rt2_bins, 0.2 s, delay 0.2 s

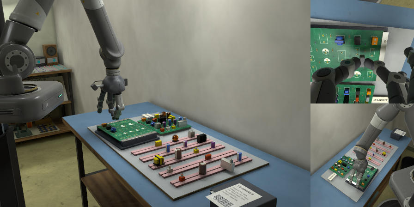R 320 305 901, -3 4 -100, -60 80 5, 5, tips 0 -15 175, 30 96 176, 0 13 178, -30 95 176. Base. Camera 580 -985 1301, -6 96 -27, 100 5 -3

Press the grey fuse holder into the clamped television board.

0 126 130 122 128 128 128 255 128 128 128 128 128 128 128 128 128 128 128 128 128 128 128
